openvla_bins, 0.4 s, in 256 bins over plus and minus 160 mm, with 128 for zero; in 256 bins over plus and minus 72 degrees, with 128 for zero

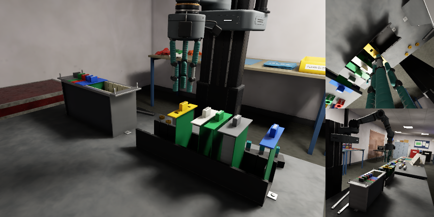R 60 -68 631, -2 93 37, -79 -25 56, 32. Base. Camera 408, 2 -93 -36

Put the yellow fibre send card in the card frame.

132 139 129 128 128 128 63 128 128 128
